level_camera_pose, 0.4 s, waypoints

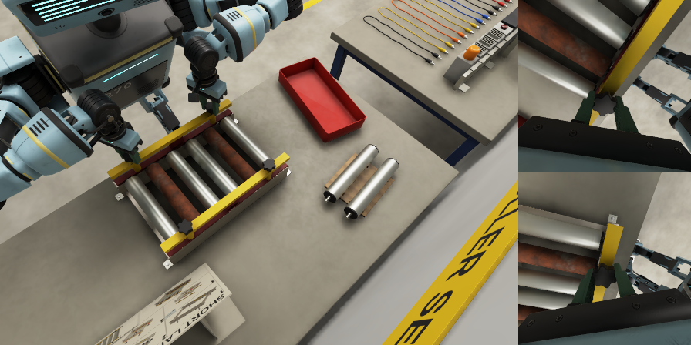R -350 768 474, 1 100 0, -92 1 39, 33. L -134 768 662, 0 100 0, -87 0 50, 34. Base. Camera 1716, 3 87 49, 100 -3 0
R413692368501600500408501539033 L467692415500600500413500550034 B500500500

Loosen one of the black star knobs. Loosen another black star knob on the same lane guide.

R412692368500600500413500451023 L467692416500600500408500461023
